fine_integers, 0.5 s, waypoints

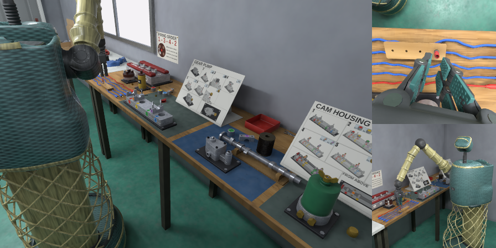R 736 -244 94, 0 0 -100, 99 17 0, 20. Base. Camera -1066 -392 641, 84 -23 -49, -26 -97 2
73551,-24361,9427,20272,23985,-12,1986,0,0,0

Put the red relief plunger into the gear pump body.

73704,-24501,7002,20252,23993,45,1987,10,0,3
